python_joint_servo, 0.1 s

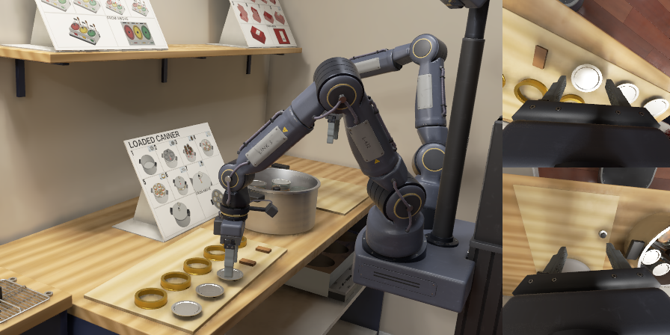R joints -15 14 -29 92 -14 72 -18, 431 -338 232, 0 0 -100, -17 99 0, 76. L joints 43 24 15 108 -35 43 18, 376 420 44, 0 0 -100, -41 91 0, 76. Torso joints 538. Base. Camera -241 1505 613, 46 -85 -25, -87 -49 7
right.servo_j([-0.264, 0.237, -0.498, 1.613, -0.239, 1.252, -0.322])
right.gripper.move(0.076)
left.servo_j([0.759, 0.425, 0.254, 1.883, -0.612, 0.752, 0.317])
left.gripper.move(0.076)
torso.move(0.538)
base.move(0.000, 0.000, 0.000)

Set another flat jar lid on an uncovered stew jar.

left.servo_j([0.755, 0.447, 0.241, 1.885, -0.629, 0.727, 0.330])
